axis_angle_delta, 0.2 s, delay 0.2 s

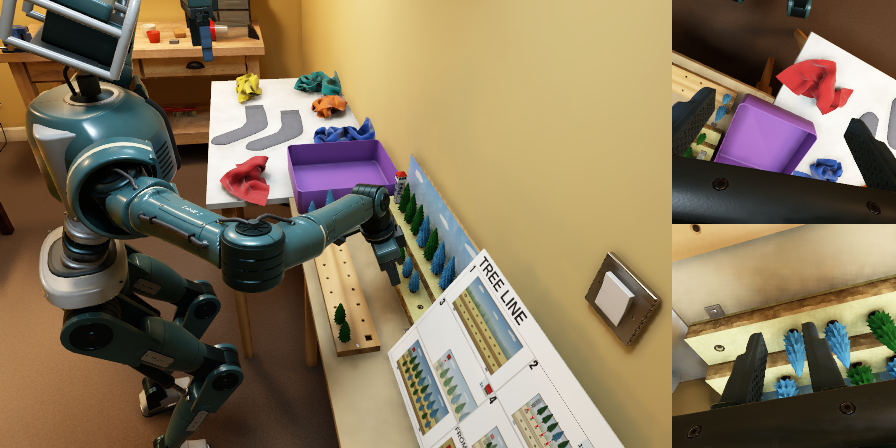R 522 -383 80, 31 -8 -95, 25 97 0, 31. L 269 104 445, 0 0 -100, 0 100 0, 110. Base. Camera 86 -974 758, 35 71 -61, 90 -42 3

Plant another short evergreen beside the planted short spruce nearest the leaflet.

right position: -9.8 -2.2 0.9; rotation: 0.26 0.92 -0.28 0.4
left position: 0.0 0.0 0.0; rotation: 0.27 -0.93 0.25 0.1
base: 0.0 0.0 0.0
